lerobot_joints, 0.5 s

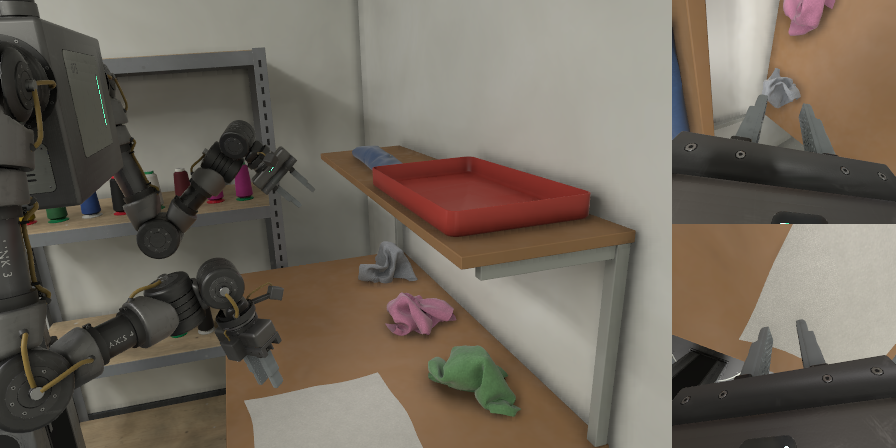R joints -5 16 -37 115 30 -88 -32, 377 -187 72, 29 0 -96, 63 -75 19, 30. L joints 11 -4 -2 130 -27 -99 -64, 528 199 310, 68 -1 -73, -73 1 -68, 40. Torso joints 944. Base. Camera 358 -959 592, 20 93 -30, 97 -23 -7
{"right_j1.pos": -5.1, "right_j2.pos": 16.0, "right_j3.pos": -36.8, "right_j4.pos": 114.6, "right_j5.pos": 30.2, "right_j6.pos": -87.6, "right_j7.pos": -31.8, "right_grip.pos": 27, "left_j1.pos": 11.2, "left_j2.pos": -3.8, "left_j3.pos": -2.1, "left_j4.pos": 129.8, "left_j5.pos": -26.9, "left_j6.pos": -98.7, "left_j7.pos": -64.2, "left_grip.pos": 36, "t1.pos": 944.2, "forward.pos": 0.0, "left.pos": 0.0, "turn_left.pos": 0.0}

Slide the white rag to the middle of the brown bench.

{"right_j1.pos": -4.2, "right_j2.pos": 10.5, "right_j3.pos": -32.8, "right_j4.pos": 109.0, "right_j5.pos": 35.6, "right_j6.pos": -81.8, "right_j7.pos": -24.2, "right_grip.pos": 27, "left_j1.pos": 7.6, "left_j2.pos": -3.4, "left_j3.pos": -1.8, "left_j4.pos": 125.1, "left_j5.pos": -26.5, "left_j6.pos": -97.8, "left_j7.pos": -64.3, "left_grip.pos": 36, "t1.pos": 944.2, "forward.pos": 0.0, "left.pos": 0.0, "turn_left.pos": 0.0}
